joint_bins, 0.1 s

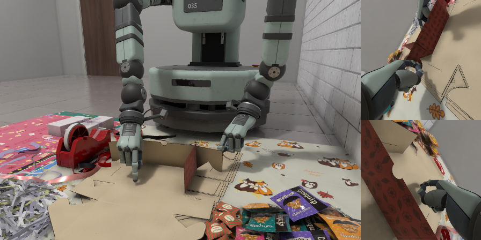R joints 77 -6 15 58 3 17 -22, 556 -53 19, 1 0 -100, 94 33 1, 0, tips 28 66 80, 25 93 102, 5 34 54, -8 32 49. L joints 84 10 2 97 -27 47 -45, 426 174 34, 7 -1 -100, -94 34 -7, 0, tips 27 -65 79, 24 -93 102, 4 -34 54, -8 -31 49. Torso joints 112. Camera 1062 260 307, -91 -33 -26, -35 94 0

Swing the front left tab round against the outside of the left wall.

126 128 128 125 128 127 128 0 128 128 128 128 128 128 128 128 128 128 128 128 128 128 128 128 128 128 128 0 128 128 128 128 128 128 128 128 128 128 128 128 128
